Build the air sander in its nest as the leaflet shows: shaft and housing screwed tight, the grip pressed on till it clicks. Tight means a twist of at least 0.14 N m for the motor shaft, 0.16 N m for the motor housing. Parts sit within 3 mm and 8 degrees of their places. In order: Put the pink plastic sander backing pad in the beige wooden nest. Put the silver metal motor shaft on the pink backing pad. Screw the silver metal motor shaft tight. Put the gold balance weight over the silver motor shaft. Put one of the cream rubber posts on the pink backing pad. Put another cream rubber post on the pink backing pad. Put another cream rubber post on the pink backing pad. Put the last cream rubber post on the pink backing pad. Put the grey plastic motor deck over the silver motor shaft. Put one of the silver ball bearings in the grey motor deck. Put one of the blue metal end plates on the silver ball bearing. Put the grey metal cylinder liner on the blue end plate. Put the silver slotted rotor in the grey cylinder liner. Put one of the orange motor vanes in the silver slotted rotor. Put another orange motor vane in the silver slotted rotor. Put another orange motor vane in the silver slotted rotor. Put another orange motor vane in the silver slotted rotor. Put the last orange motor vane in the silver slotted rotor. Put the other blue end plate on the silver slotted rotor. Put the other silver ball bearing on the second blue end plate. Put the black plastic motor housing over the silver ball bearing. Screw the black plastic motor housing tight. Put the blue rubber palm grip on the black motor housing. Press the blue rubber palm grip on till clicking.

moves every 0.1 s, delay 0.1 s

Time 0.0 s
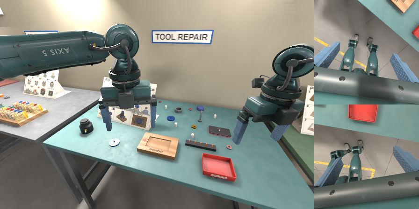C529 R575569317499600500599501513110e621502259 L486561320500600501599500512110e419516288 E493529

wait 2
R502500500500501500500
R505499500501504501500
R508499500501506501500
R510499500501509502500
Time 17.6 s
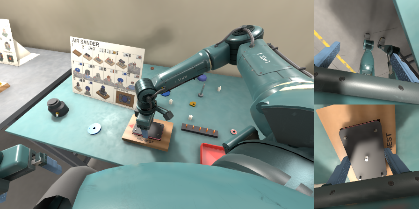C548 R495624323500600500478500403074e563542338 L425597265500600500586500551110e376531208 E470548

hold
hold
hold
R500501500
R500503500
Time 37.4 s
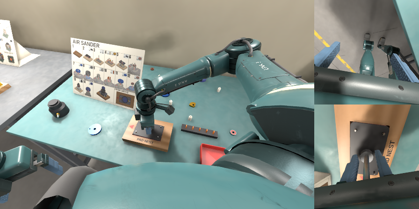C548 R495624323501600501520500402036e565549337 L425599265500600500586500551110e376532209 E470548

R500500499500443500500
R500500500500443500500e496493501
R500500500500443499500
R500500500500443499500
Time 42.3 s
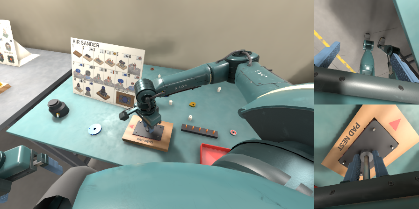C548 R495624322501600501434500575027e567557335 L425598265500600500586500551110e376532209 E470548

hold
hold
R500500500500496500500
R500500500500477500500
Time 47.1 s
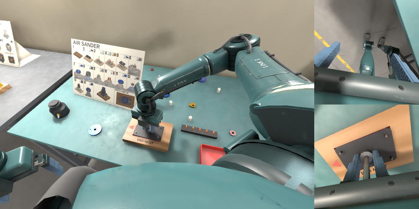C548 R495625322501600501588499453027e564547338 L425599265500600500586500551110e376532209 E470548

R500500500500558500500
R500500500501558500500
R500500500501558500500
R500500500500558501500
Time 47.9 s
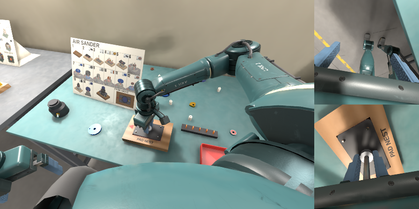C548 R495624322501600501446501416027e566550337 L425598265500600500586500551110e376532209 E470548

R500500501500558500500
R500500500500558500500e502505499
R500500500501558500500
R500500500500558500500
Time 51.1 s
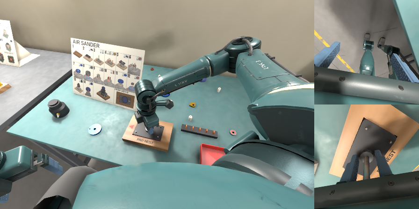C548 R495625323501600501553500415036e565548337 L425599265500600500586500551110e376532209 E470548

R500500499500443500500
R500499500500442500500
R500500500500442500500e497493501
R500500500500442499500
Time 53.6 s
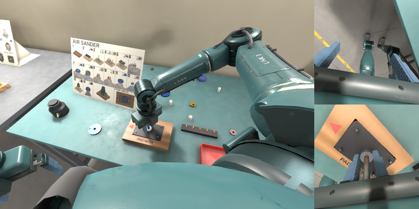C548 R495624322501600501580498560027e563543338 L425598265500600500586500551110e376532209 E470548

R500500500500558500500
R500500500500558500500
R500500500500558500500
R500500500500558501500e503505499
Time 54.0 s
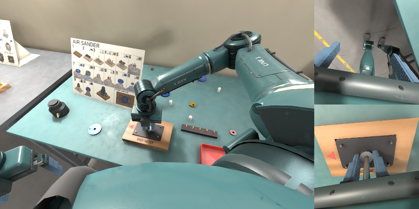C548 R495624322501600501598499482027e563545338 L425599265500600500586500551110e376532209 E470548

R500500500500558501500
R500500500500557500500
R500500500500558500500
R500500500500558500500e501505499
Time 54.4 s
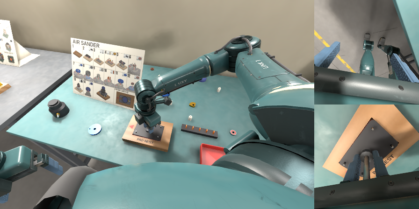C548 R495624322501600500553500415027e565547338 L425599265500600500586500551110e376532209 E470548

R500500500501558500500
R500500500501558500500
R500500500501558501500e503505499
R500500501500558501500
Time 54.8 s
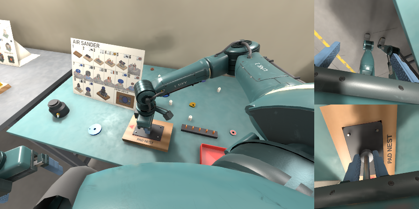C548 R495625322501600501474501404027e565550337 L425599265500600500586500551110e376532209 E470548

R500500501500558500500
R500500500500558500500
R500500500500558500500e500504499
R500500500500558500500
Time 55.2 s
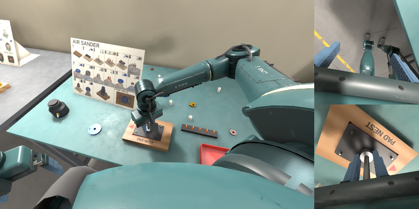C548 R495624322501600501411501454027e566553336 L425598265500600500586500551110e376532209 E470548

R500500500500558500500
R500500500501558500500
R500500500500558500500
R500500500500558500500e501505499
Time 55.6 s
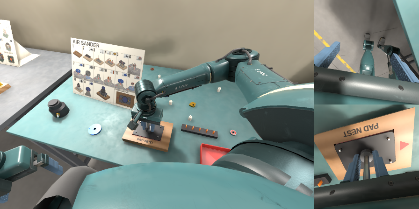C548 R495625322501600501406501535027e567556336 L425598265500600500586500551110e376532209 E470548

R500500501500546500500
R500500501500524500500
hold
hold
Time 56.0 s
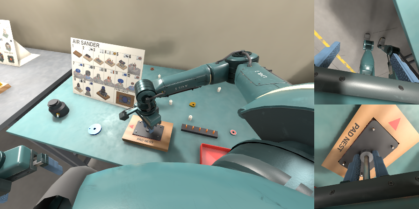C548 R495624322501600500436500577027e567557335 L425598265500600500586500551110e376532209 E470548

R500500500501499500510
R500500500501500500509
R500500500500500500500
hold
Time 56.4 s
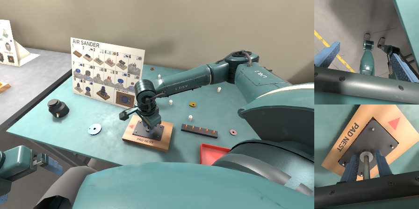C548 R495624323501600501436500577036e568557335 L425598265500600500586500551110e376532209 E470548

R500500500500496500500
R500500500500478500500
R500500500500458500500
R500500499500447500500
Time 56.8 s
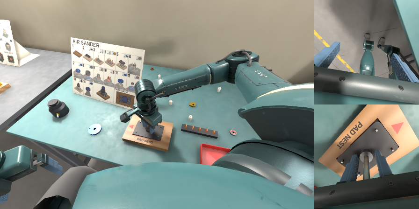C548 R495624323501600501422500562036e567557335 L425598265500600500586500551110e376532209 E470548

R500500499500444499500
R500500500500444499500e496492502
R500500500500444500500
R500500500499445500500
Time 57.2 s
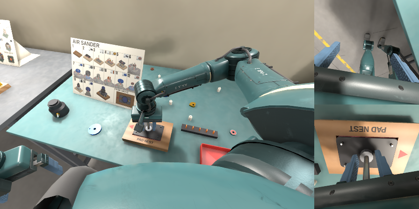C548 R495625323501600501401501488036e567555336 L425598265500600500586500551110e376532209 E470548

R500500500500445499500e497493502
R500500500500445500500
R500500500500445500500
R501500500500444500500
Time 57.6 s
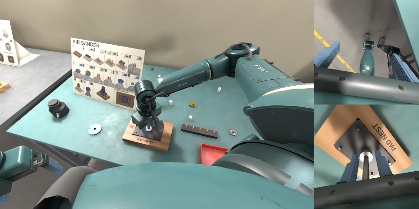C548 R495625322501600501439501421036e566552337 L425599265500600500586500551110e376532209 E470548

R500500500500445500500e498490502
R500500500500445499500
R499500500500445499500
R500500500499444500500
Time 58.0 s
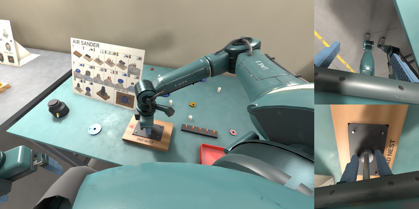C548 R495625323501600501513501401036e565549337 L425598265500600500586500551110e376532209 E470548

R500500500499444500500
R500500500500445500500
R500500500500445500500
R500500500500445500500e497492501
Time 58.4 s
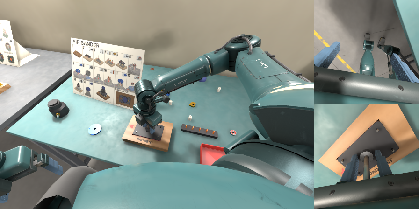C548 R495625323501600501580500440036e564547338 L425598265500600500586500551110e376532209 E470548

R500500500500445500500
R500499500500444500500
R500500499500444499500
R500500500500444500500
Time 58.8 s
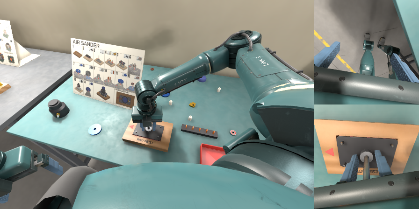C548 R495625323501600501599499515036e564545338 L425599265500600500586500551110e376532209 E470548

R500500500500445500500
R501500500500445500500e498491501
R500500499500448499500
R499500500500467499500
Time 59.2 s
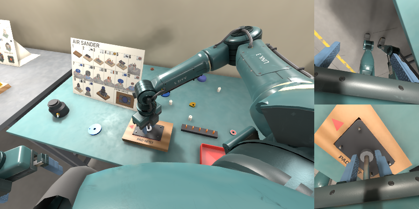C548 R495624322501600501559499581036e563542338 L425598265500600500586500551110e376532209 E470548

R500500500500487500500
hold
R501500500500500500464
hold
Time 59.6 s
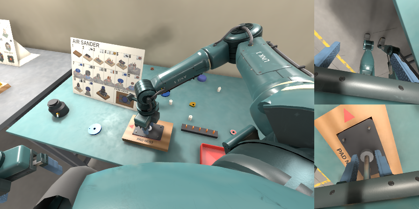C548 R495624322501600501541499591036e562540338 L425598265500600500586500551110e376532209 E470548

hold
hold
R499500500500504500500
R499500500500522500500
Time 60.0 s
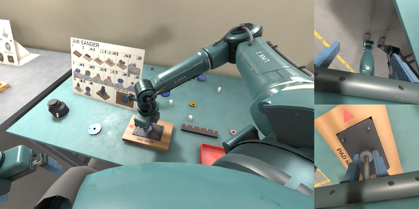C548 R495624322501600501542499591027e562540338 L425598265500600500586500551110e376532209 E470548

R500500500500542500500
R500500500500553500500
R500500500500555500500
R500500501500556500500e502502500
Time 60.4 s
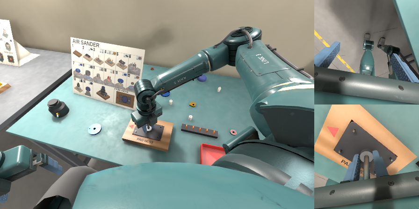C548 R495624322501600501580498560027e563542338 L425598265500600500586500551110e376532209 E470548

R500500501500556500500
R500500501501556500500
R500500501501555500500
R500500500501555501500
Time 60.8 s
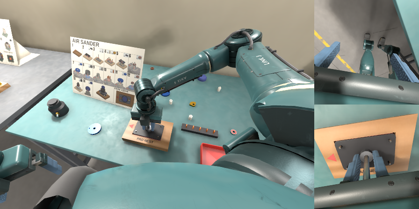C548 R495624322501600501597499476027e563544338 L425597265500600500586500551110e376531208 E470548

R500500500500555501500
R500500500500556500500e502504499
R500500500500556500500
R500500500501555500500
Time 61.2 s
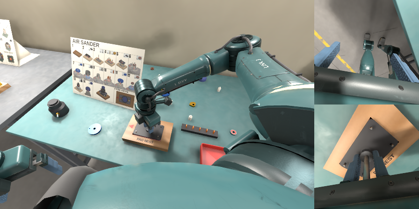C548 R495625322501600500551500414027e564548338 L425598265500600500586500551110e376532208 E470548

R501500500500555500500
R501500500500556500500e502505499
R501500500500556500500
R501500500501555500500
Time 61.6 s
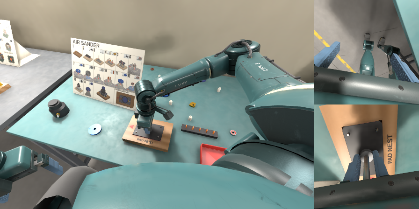C548 R495625322501600500474501403027e565550337 L425599265500600500586500551110e376532209 E470548

R501500500501555500500
R501500500500556500500e501504499
R500500500500556500500
R500500500500556500500
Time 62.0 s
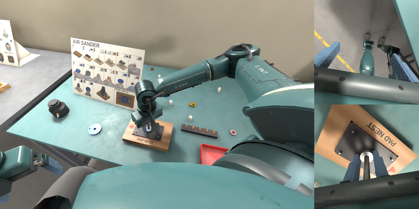C548 R495625322501600501414501450027e566553337 L425598265500600500586500551110e376532209 E470548

R500500501500556500500
R500500501500556500500e503505499
R500500500500556500500
R500501500501557500500
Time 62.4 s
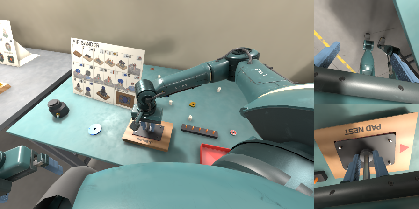C548 R495625323501600501403501526027e567555336 L425598265500600500586500551110e376532209 E470548

R500501500500553500500
R500501500500534501500
R500501500500514500500
hold
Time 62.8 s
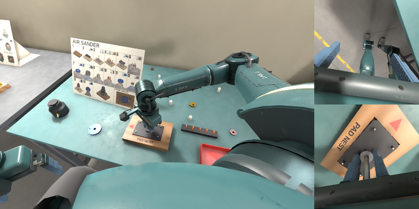C548 R495625323501600501434500575027e568558335 L425598265500600500586500551110e376532209 E470548

R500501500500501500500
R499501500500501500511
hold
hold
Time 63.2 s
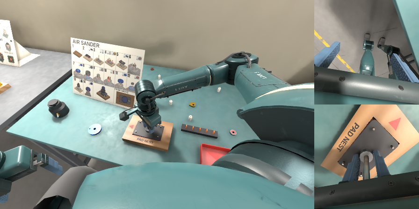C548 R495625322501600501435500576035e568558335 L425598265500600500586500551110e376532209 E470548

hold
R501498500500500500512
R504492503
R510486508500501500500
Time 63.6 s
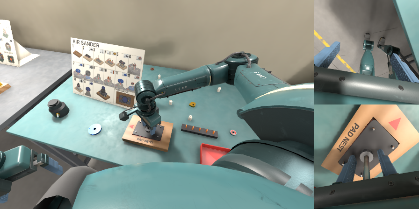C548 R495625322502600501436500576050e568558335 L425598265500600500586500551110e376532209 E470548

R521485516500503501500e525485496
R532487523500504501500
R540492530500505500500
R543496532500505500500
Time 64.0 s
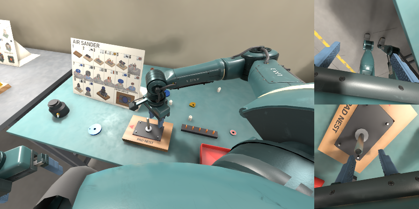C548 R505619330500600501439500579050e577553334 L425599265500600500586500551110e376532209 E470548

R545498534500506500500
R545500534500506500500
R545502534500506499500
R545504533500505499500
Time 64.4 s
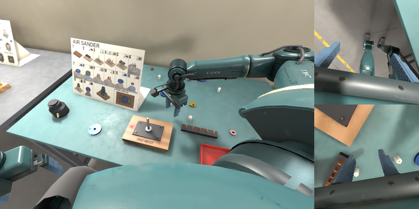C548 R523618344500600500446500584050e593550326 L425599265500600500586500551110e376532209 E470548

R545505534500505500500
R544507533500506500500
R543509532500506500500
R539511528500505500500
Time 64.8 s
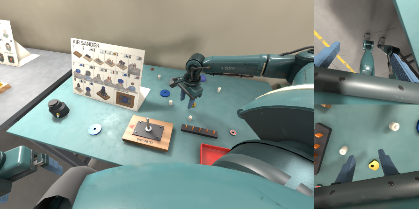C548 R541621358500600500453500588050e602547320 L425599265500600500586500551110e376532209 E470548

R529512521501504500500
R519512514
R509508507
R503503502500500499500
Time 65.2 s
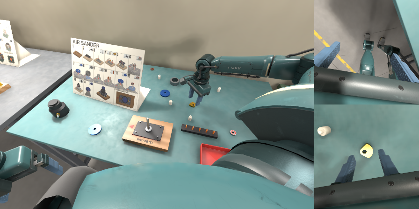C548 R552626366499600500457500590050e605547317 L425599265500600500586500551110e376532209 E470548

hold
hold
R499508499500505500500
R498516498500508500500
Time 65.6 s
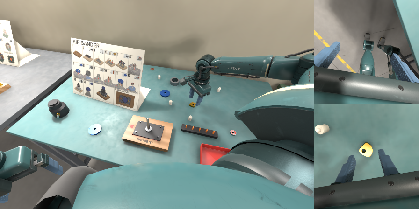C548 R552626366500600500457500590050e605548317 L425599265500600500586500551110e376532209 E470548

R499519498500507500500e496501504
R499515499
R500508500
hold
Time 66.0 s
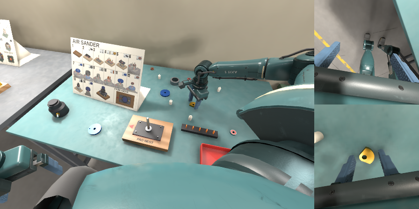C548 R552632366500600500465500594050e603548319 L425598265500600500586500551110e376532209 E470548

hold
R500500500500500500460
R500500500500500500460
R500500500500500500460
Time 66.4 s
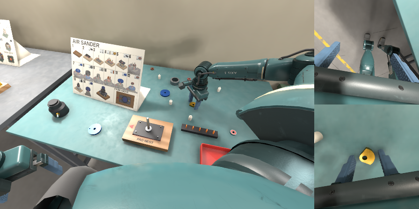C548 R552633366500600500465500594045e603548319 L425598265500600500586500551110e376532209 E470548

R500500500500500500460
hold
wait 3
R500492500
R499485500500498500500
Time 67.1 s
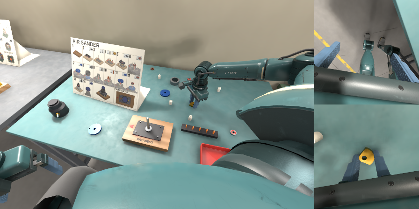C548 R552633366500600500465500594030e603548319 L425598265500600500586500551110e376532209 E470548

R494480497500489500500
R489481492500478500500
R484481488500467500500
R480482485500458500500
